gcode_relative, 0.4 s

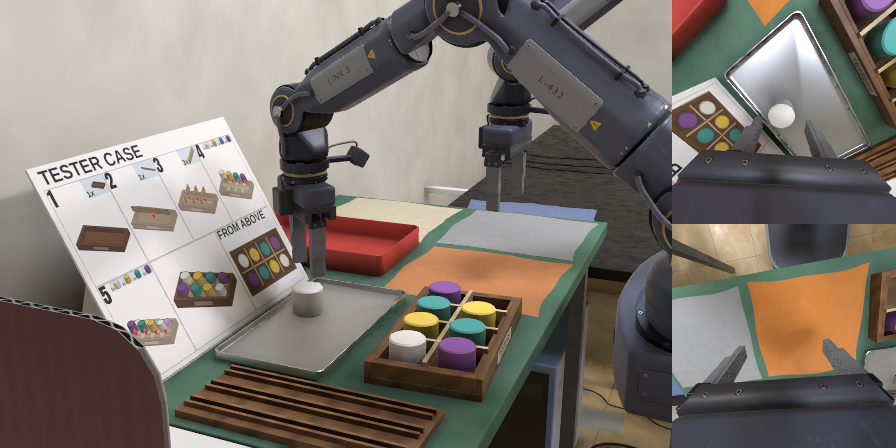R 412 -170 129, 0 0 -100, 0 100 0, 110. L 596 155 85, -1 0 -100, -80 60 1, 61. Base. Camera -7 1102 472, 48 -83 -28, -87 -50 -2

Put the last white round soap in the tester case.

T2 G91 G1 X2.2 Y0.0 Z-31.2
